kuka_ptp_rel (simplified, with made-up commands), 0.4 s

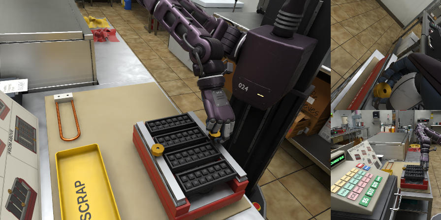R joints 123 32 -114 125 96 -36 23, 383 36 115, 0 -1 -100, 35 94 -1, 22, tips 13 21 104, 20 54 105, 5 56 105, -8 34 49, -18 34 44. Torso joints 537. Base. Camera 797 207 484, -62 -51 -60, -70 71 11

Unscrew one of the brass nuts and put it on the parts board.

PTP_REL {A1 -18.86, A2 -1.75, A3 19.56, A4 -15.20, A5 21.81, A6 -23.46, A7 -52.75}
GRIP(6.5)
SET_thumb({thumb_x 0.9, thumb_y 3.0, thumb_z -0.9})
SET_index({index_x -0.2, index_y -1.7, index_z -0.1})
SET_middle({middle_x 0.1, middle_y 0.4, middle_z 0.1})
SET_ring({ring_x 0.0, ring_y 0.7, ring_z -1.0})
SET_torso({t1 0.9})
